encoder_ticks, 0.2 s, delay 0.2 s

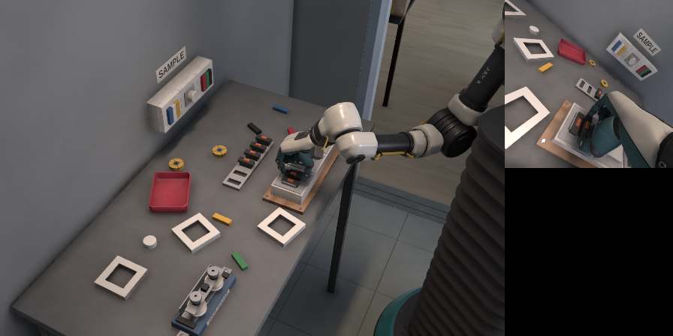R joints 14 5 94 -24 -85 50, 484 -339 70, 0 0 -100, 60 -80 0, 25, tips 14 18 124, 14 73 125, 7 45 63, -10 43 56, -22 42 51. Torso joints 440. Base. Camera 1017 541 1042, -31 -66 -68, -90 43 0
2210,2101,3122,1774,1084,2615,25,14,18,124,14,73,125,7,45,63,-10,43,56,-22,42,51,440,0,0,2048

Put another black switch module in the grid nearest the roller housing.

2206,2099,3111,1771,1097,2621,10,16,34,121,16,59,122,7,45,63,-10,43,56,-21,41,52,440,0,0,2048
